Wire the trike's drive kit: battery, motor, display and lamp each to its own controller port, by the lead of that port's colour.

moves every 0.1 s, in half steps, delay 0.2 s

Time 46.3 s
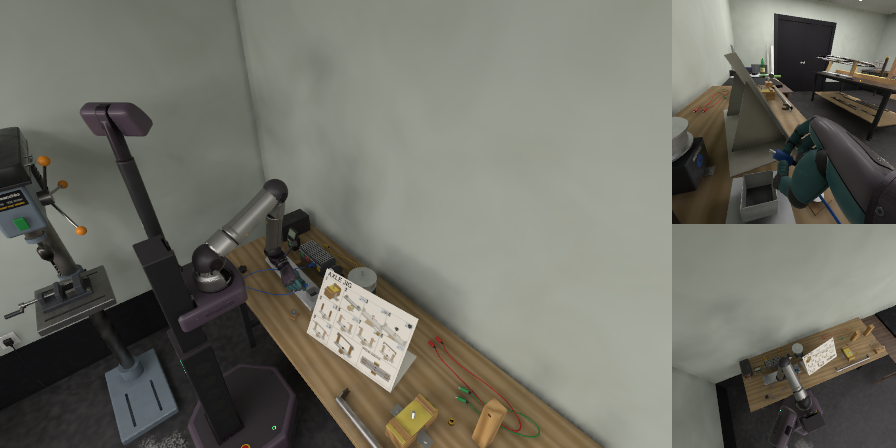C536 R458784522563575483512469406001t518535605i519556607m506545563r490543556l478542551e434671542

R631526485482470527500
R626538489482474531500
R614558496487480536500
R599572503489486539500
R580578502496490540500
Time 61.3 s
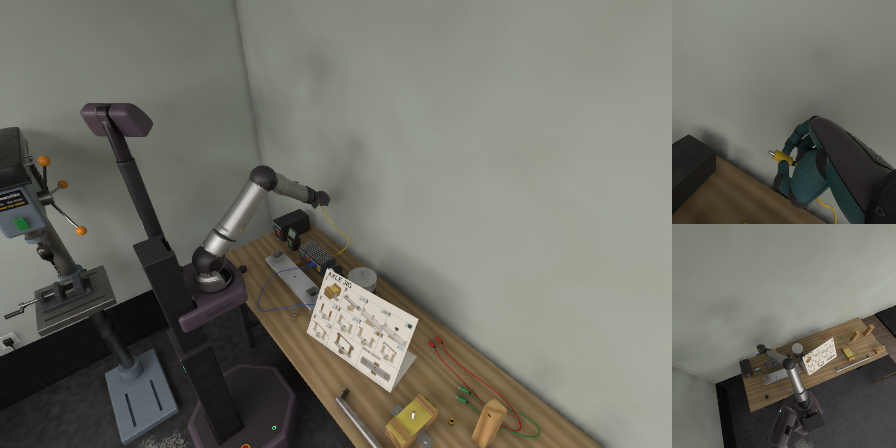C536 R468742633489591539569478569001t517535606i518556608m507545562r490542556l478542551e428650527

R480356495530496497500
R485356495530496497500
R487358494529496496500
R492358494528500498500
R492356494526502497500
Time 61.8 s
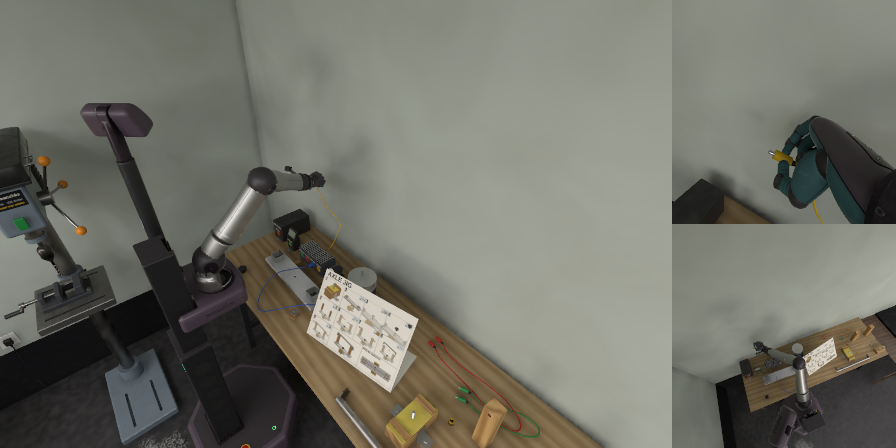C536 R464713634490581557567463564001t517535606i518556608m507545562r490542556l478542551e431643509

R487356494523506498500e470468462
R479356492523508498500e454460470
R470358492521512499500e435452479
R459358493519514498500e411446487
R448364492519518498500e391442495
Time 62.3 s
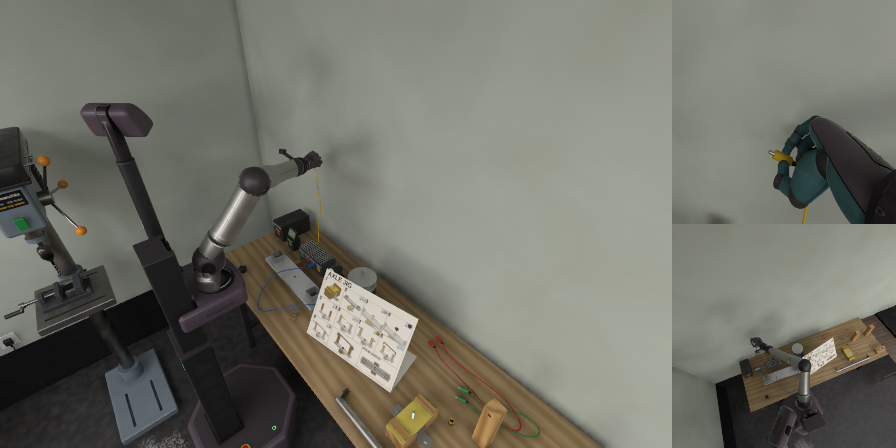C536 R462683634493570571568451555001t517535606i518556608m507545562r490542556l478542551e426637499

R437372491517520497500e377444499
R425386489517522497500e378452497
R414404488517524497500
R404424486514524498500
R394446483514524498500
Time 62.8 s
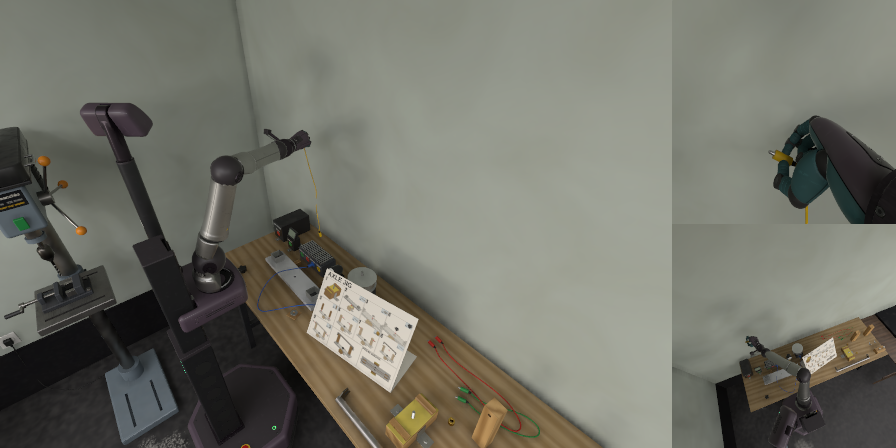C536 R453659633501562579572445542001t517535606i518556608m507545562r490542556l478542551e405626497

R384464482512522499500
R371482480512520499500
R365492479509520500500
R360496479508518502500
R359498479505516503500
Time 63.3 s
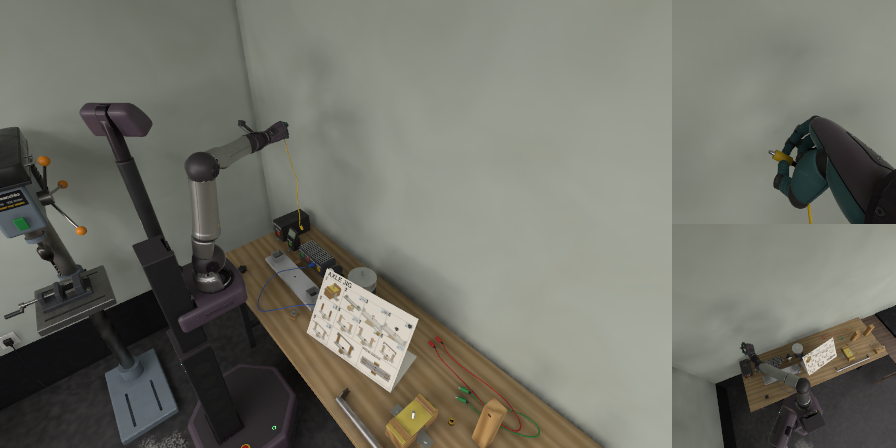C536 R431645631516553583577441522001t517535606i518556608m507545562r490542556l478542551e389622494

R359500479504514506500
R361502478503512508500
R367510480502510510500
R375520482501508512500
R383530484500506513500
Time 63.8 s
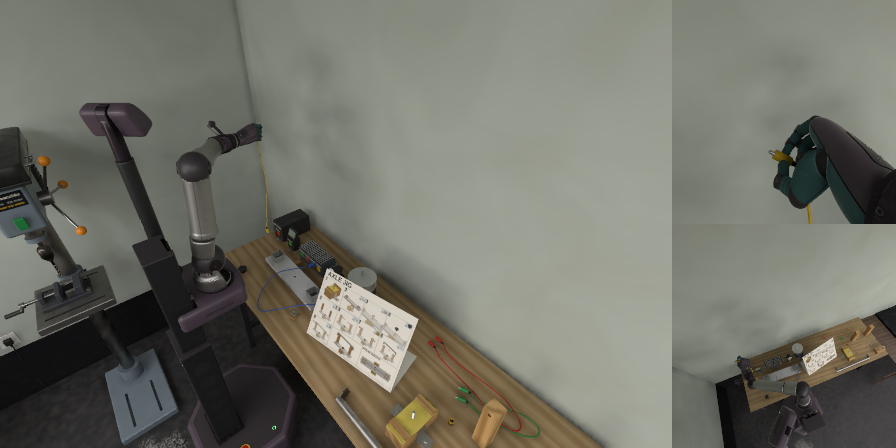C536 R402645627525549583581442511001t517535606i518556608m507545562r490542556l478542551e384621494

R396544484500504513500
R407556485500504513500
R418570486498504513500
R429580489498504513500
R440586490499504511500e513524578
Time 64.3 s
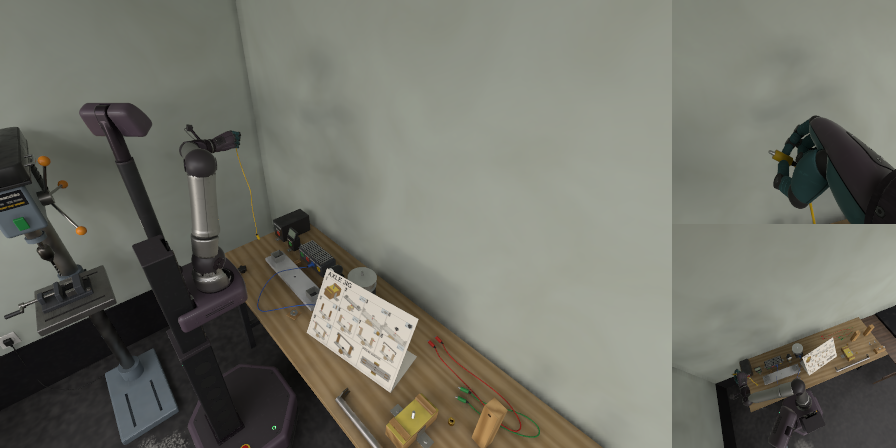C536 R379652624524551583586449506001t517535606i518556608m507545562r490542556l478542551e387623503

R451584491500504509500
R463576493501504507500
R472564493499502506500
R483548494500502504500
R491532496
